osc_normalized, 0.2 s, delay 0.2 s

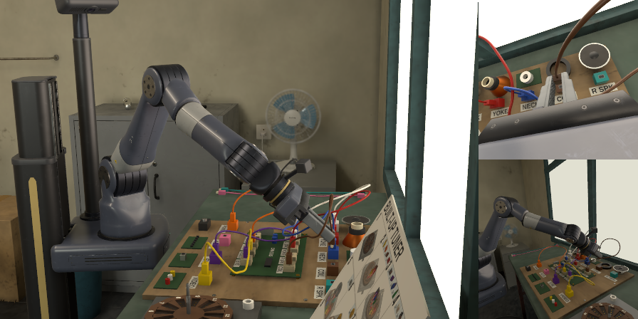R 555 -482 884, 73 -15 -66, -19 -98 1, 15. Base. Camera 334 -1702 1317, 3 98 -22, 100 -4 -2

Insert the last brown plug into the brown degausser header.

[0.000, -0.001, -0.033, 0.000, 0.000, 0.000, 1.00, 0.000, 0.000, 0.000]
